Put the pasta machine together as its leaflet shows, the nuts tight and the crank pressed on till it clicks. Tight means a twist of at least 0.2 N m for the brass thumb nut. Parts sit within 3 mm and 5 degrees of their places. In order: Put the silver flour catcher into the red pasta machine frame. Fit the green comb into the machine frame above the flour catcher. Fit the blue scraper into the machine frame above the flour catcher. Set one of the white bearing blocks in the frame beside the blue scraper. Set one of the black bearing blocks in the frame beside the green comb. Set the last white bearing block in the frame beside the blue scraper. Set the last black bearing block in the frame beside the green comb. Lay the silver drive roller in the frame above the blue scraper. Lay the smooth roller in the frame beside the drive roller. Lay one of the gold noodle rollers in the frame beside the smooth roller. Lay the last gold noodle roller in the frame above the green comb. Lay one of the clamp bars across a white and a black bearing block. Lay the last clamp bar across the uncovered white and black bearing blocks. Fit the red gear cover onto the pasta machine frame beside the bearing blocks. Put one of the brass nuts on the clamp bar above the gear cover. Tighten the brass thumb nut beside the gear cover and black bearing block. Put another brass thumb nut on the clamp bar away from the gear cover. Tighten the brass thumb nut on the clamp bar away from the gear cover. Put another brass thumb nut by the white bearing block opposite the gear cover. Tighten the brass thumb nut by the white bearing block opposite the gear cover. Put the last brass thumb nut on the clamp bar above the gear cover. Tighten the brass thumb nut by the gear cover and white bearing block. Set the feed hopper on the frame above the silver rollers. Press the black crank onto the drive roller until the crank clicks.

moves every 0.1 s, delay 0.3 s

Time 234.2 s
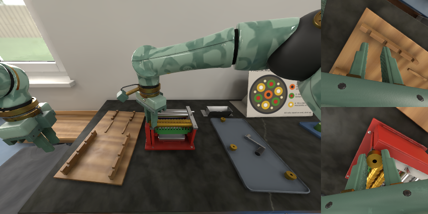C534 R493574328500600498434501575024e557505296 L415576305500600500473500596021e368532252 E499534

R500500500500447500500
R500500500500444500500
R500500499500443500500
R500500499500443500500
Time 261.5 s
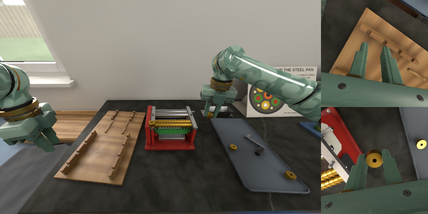C534 R552573339500600500600500500025e605540294 L415576305500600500473500596021e368532252 E499534

R483491487500462500500e495490502
R483492487500461500500e495492502
R483494488500461500500e493492503
R483497488500462500500e494497503
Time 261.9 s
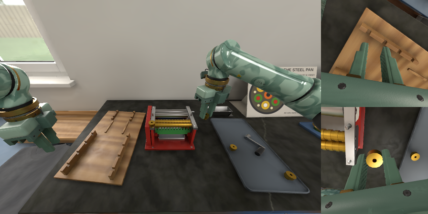C534 R545570334500600499584500554025e602537296 L415576305500600500473500596021e368532252 E499534

R485499488500466500500e494498503
R488501490500471500500e495501503
R492505494500481500500e496505503
R496510497499491500500
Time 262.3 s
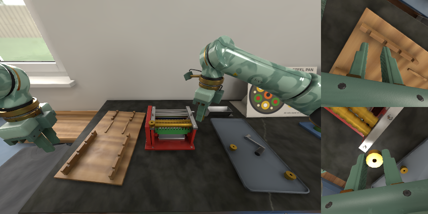C534 R539569330501600500550500586025e600535297 L415576305500600500473500596021e368532252 E499534

R499507499
R500502499
hold
hold
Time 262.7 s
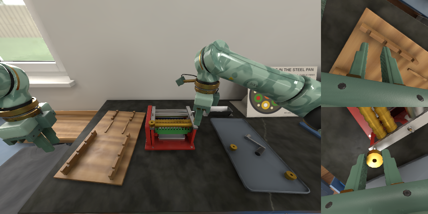C535 R537572328501600499534501594025e598537297 L415576305500600500473500596021e368532252 E499534

hold
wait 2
R500501500500499500500
R500503501
R500505501500499501500
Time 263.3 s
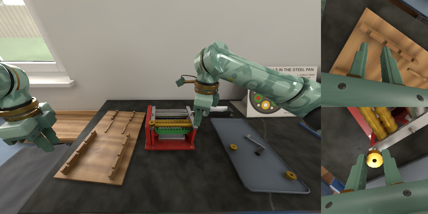C534 R537572328501600499534501594025e598537298 L415576305500600500473500596021e368532252 E499534

R500505500
R500504500
R500499499
hold
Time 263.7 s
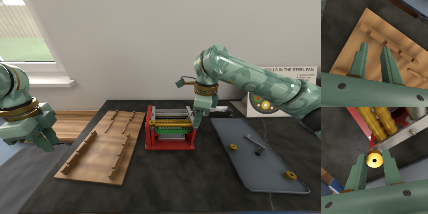C534 R537573328500600499533501594025e599539298 L415576305500600500473500596021e368532252 E499534

hold
hold
hold
hold
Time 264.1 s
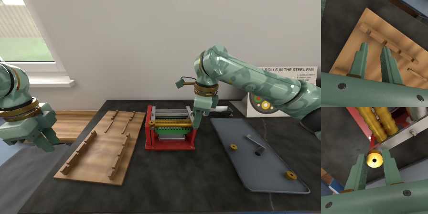C535 R537573328500600499533501594025e599539298 L415576305500600500473500596021e368532252 E499534

R501500500500515500500
R500500500500531500500
R500500500500544499500
R501500500500550499500
R500500500500554500500
R500500500500554500500
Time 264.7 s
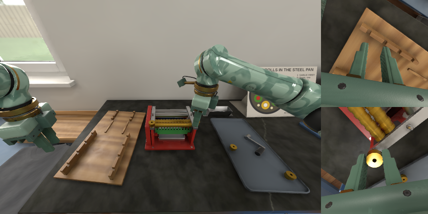C534 R536573329499600499559501581025e599535297 L415576305500600500473500596021e368532252 E499534

R500500500500554500500
R500500500500554500500
R500500500500553500500
R500500500499553500500
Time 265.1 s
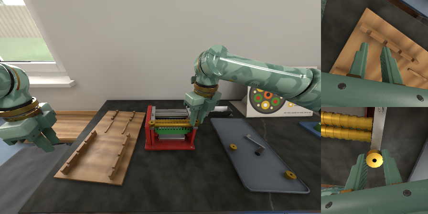C534 R536574329500600500599500516025e600527295 L415576305500600500473500596021e368532252 E499534

R500500500499554500500
R500500500500554500500
R500500500500554500500
R500500500500553500500
